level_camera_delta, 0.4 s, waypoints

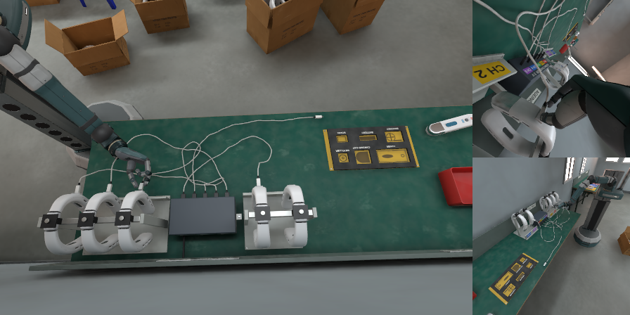R -361 819 196, 20 4 -98, 98 6 20, 7, tips 15 31 124, 15 62 125, 6 44 75. Base. Camera 989, -3 94 33, 100 3 0

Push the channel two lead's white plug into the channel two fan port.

R500503499500501501498t500503500i500499500m500500500 B500500500
